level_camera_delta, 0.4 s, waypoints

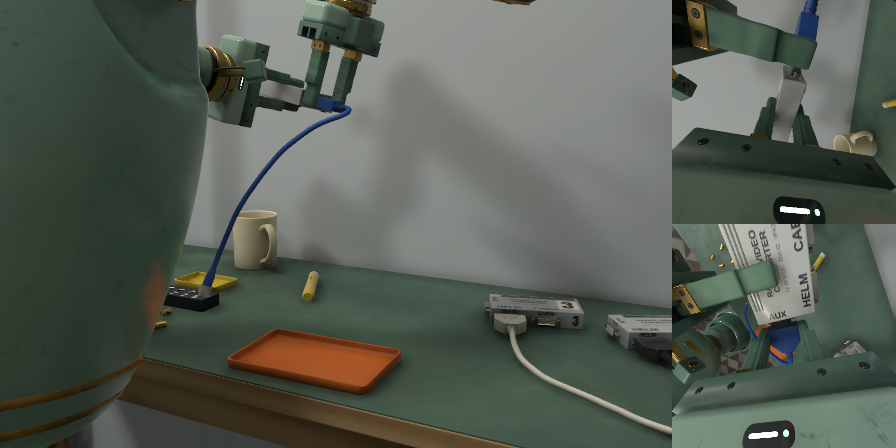R -15 11 941, -25 97 3, 72 17 68, 39. L -64 4 988, 70 18 69, -25 97 0, 23. Camera 311, 0 19 98, 100 0 0

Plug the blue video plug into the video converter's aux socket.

R494498507500500501490 L502499497499500498477
